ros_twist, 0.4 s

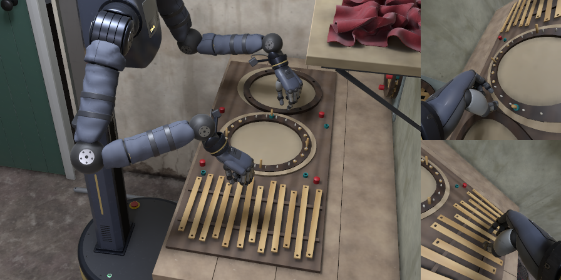R 431 -318 138, 0 0 -100, 100 -5 0, 13, tips 15 27 124, 15 66 125, 6 43 75, -10 40 66, -22 39 60. L 543 155 87, 0 1 -100, -71 70 0, 11, tips 15 -29 124, 16 -65 126, 6 -43 74, -10 -40 66, -21 -39 60. Base. Camera 541 -1525 1285, -12 76 -63, 99 15 -1

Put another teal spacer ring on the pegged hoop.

right_twist: {linear: {x: 0.000, y: 0.000, z: 0.000}, angular: {x: 0.00, y: 0.00, z: 0.00}}
right_gripper: {position: 0.013}
right_thumb: {thumb_x: 0.000, thumb_y: 0.000, thumb_z: 0.000}
right_index: {index_x: 0.000, index_y: 0.000, index_z: 0.000}
right_middle: {middle_x: 0.000, middle_y: 0.000, middle_z: 0.000}
right_ring: {ring_x: 0.000, ring_y: 0.000, ring_z: 0.000}
right_little: {little_x: 0.000, little_y: 0.000, little_z: 0.000}
left_twist: {linear: {x: 0.208, y: -0.019, z: -0.028}, angular: {x: -0.01, y: 0.01, z: 0.64}}
left_gripper: {position: 0.010}
left_thumb: {thumb_x: 0.000, thumb_y: 0.000, thumb_z: 0.000}
left_index: {index_x: 0.000, index_y: 0.000, index_z: 0.000}
left_middle: {middle_x: 0.000, middle_y: 0.000, middle_z: 0.002}
left_ring: {ring_x: 0.000, ring_y: 0.000, ring_z: 0.000}
left_little: {little_x: 0.000, little_y: 0.000, little_z: 0.000}
cmd_vel: {linear: {x: 0.000, y: 0.000}, angular: {z: 0.000}}
